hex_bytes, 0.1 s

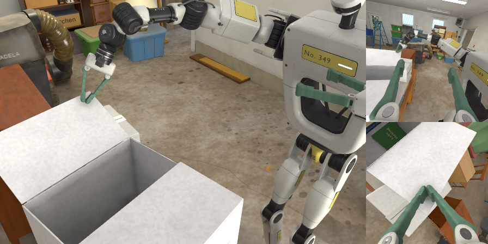R -356 582 1011, -43 83 -36, -84 -51 -16, 0. L 341 372 733, -61 7 79, 79 0 62, 124. Camera 1885, 0 56 83, 100 0 0

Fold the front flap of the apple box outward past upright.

8BD7C17BF81A80B7C6FFF800800800800800800000
